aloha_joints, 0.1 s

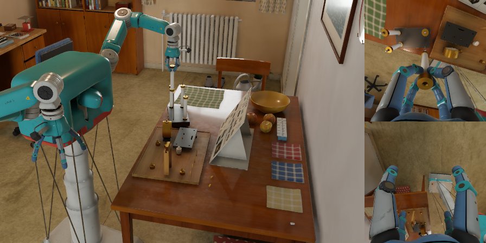R joints 87 101 -59 100 112 -110 -115, 359 -483 1209, -1 0 -100, -76 65 1, 126, tips 0 -73 123, 72 0 123, 0 72 123, -72 0 123. L joints 59 126 -62 113 -64 83 -12, 270 556 1104, -1 0 -100, 96 -29 -1, 15, tips 0 14 122, 14 0 122, 0 -15 122, -14 0 122. Torso joints 478. Base. Camera 1064 -1227 1847, -33 81 -48, 92 39 2
[1.024, 2.201, -1.076, 1.980, -1.123, 1.446, -0.211, 0.12, 0.000, 0.014, 0.122, 0.014, 0.000, 0.122, 0.000, -0.015, 0.122, -0.014, 0.000, 0.122, 1.512, 1.758, -1.035, 1.738, 1.955, -1.927, -2.016, 1.00, 0.000, -0.073, 0.123, 0.072, 0.000, 0.123, 0.000, 0.072, 0.123, -0.072, 0.000, 0.123, 0.478, 0.000, 0.000, 0.000]

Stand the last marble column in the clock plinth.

[1.019, 2.191, -1.081, 1.972, -1.131, 1.438, -0.213, 0.00, 0.000, 0.002, 0.116, -0.003, 0.001, 0.113, 0.000, 0.002, 0.112, 0.002, 0.001, 0.114, 1.511, 1.759, -1.035, 1.739, 1.955, -1.926, -2.016, 1.00, 0.000, -0.073, 0.123, 0.072, 0.000, 0.123, 0.000, 0.072, 0.123, -0.072, 0.000, 0.123, 0.478, 0.000, 0.000, 0.000]
